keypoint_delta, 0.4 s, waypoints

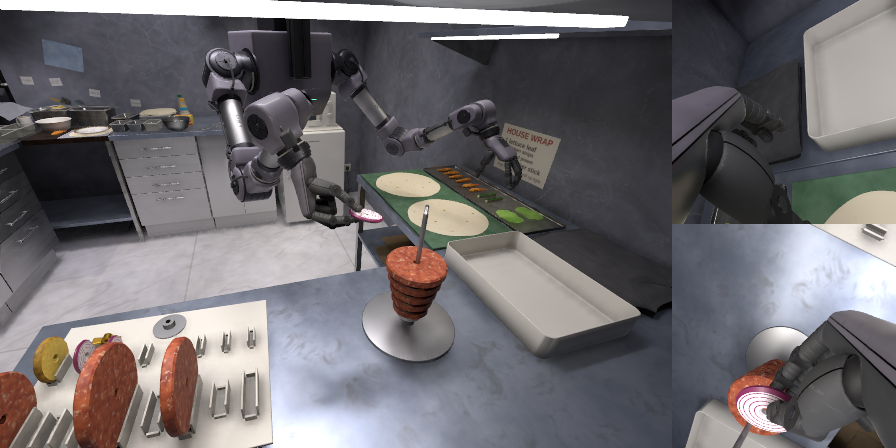R 35 274 520, 94 33 -6, -34 92 -18, 3, tips 15 37 124, 21 55 126, 5 55 125, -12 43 55, -28 40 51. L 525 383 970, 0 100 0, -63 0 78, 96, tips 15 12 123, 26 -105 124, 5 -106 125, -16 -106 122, -40 -102 103. Base. Camera 590, 0 50 87, 100 -1 0

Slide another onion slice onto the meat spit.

R613493500506459527516453535t502514495i499492497m500494497r500499501l500500500 L500500500500500500500500500 B500500500
